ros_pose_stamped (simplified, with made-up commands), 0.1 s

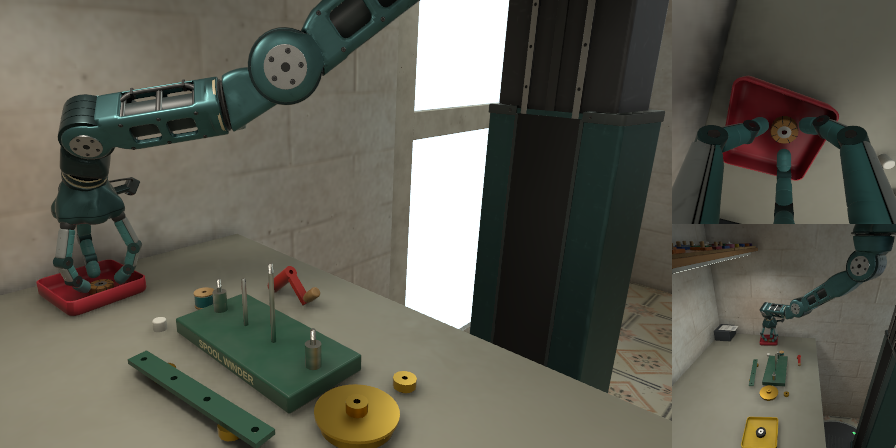R 556 -305 30, 0 0 -100, -12 99 0, 42, tips 0 -30 153, 25 15 152, -25 15 152. Base. Camera 628 484 340, -51 -80 -31, -84 54 0
pose: {position: {x: 0.5557, y: -0.3055, z: 0.0303}, orientation: {x: -0.062, y: 0.998, z: -0.002, w: 0.000}}
gripper: {position: 0.0423}
thumb: {thumb_x: 0.0000, thumb_y: -0.0297, thumb_z: 0.1526}
index: {index_x: 0.0253, index_y: 0.0146, index_z: 0.1524}
middle: {middle_x: -0.0254, middle_y: 0.0147, middle_z: 0.1525}
base: {forward: 0.0000, left: 0.0000, turn_left: 0.000}

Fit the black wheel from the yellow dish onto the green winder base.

pose: {position: {x: 0.5522, y: -0.2830, z: 0.0562}, orientation: {x: -0.084, y: 0.996, z: 0.004, w: 0.000}}
gripper: {position: 0.0454}
thumb: {thumb_x: 0.0000, thumb_y: -0.0307, thumb_z: 0.1528}
index: {index_x: 0.0263, index_y: 0.0150, index_z: 0.1526}
middle: {middle_x: -0.0273, middle_y: 0.0150, middle_z: 0.1528}
